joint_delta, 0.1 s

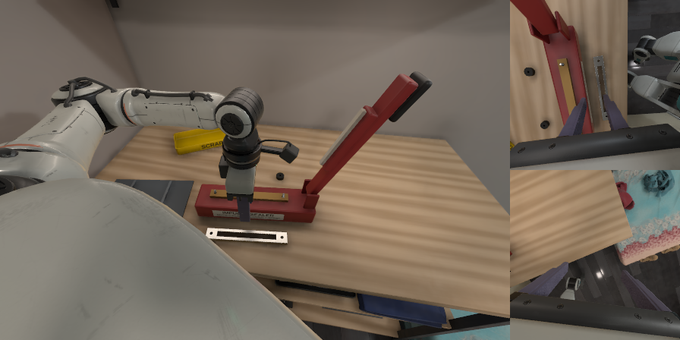R joints 114 46 -102 81 -75 97 -146, 518 -301 246, 0 0 -100, 0 -100 0, 128. L joints 71 65 -72 134 85 -96 14, 326 243 104, 0 0 -100, -81 -59 0, 41. Torso joints 348. Base. Head 40 46. Camera 132 52 518, 53 45 -72, 64 -77 0

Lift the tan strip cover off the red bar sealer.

L504507508419499499411497 B500500500
